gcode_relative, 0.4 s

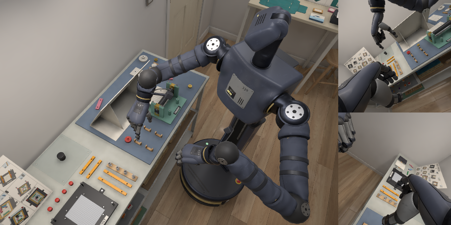R 541 -101 340, -6 7 -100, 88 47 -1, 57, tips 15 -2 125, 15 96 125, 6 44 74, -10 40 66, -22 39 59. L 461 120 342, 0 0 -100, -50 87 0, 34, tips 15 -23 125, 21 -72 125, 4 -71 126, -12 -72 122, -27 -74 109. Base. Camera 762 366 1194, -34 -46 -82, -83 56 4

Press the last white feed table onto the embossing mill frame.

T1 G91 G1 X-54.2 Y-79.4 Z1.7 A-0.8 B-0.6 C-0.2 S57.3
T2 G91 G1 X0.0 Y0.0 Z0.0 A0.0 B0.0 C0.0 S34.1
